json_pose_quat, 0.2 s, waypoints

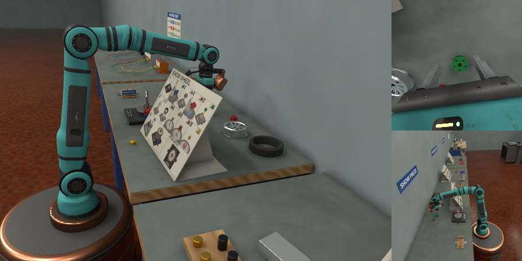R 619 260 75, -6 -2 -100, -38 93 0, 76. Base. Camera 583 -1157 535, 0 92 -40, 100 1 4
{"arm": {"position": [0.619, 0.260, 0.075], "rotation": [0.030, 0.192, -0.981, 0.005], "gripper": 0.076}, "base": [0.000, 0.000, 0.000]}

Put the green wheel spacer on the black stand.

{"arm": {"position": [0.650, 0.274, 0.049], "rotation": [0.010, 0.194, -0.981, 0.001]}}
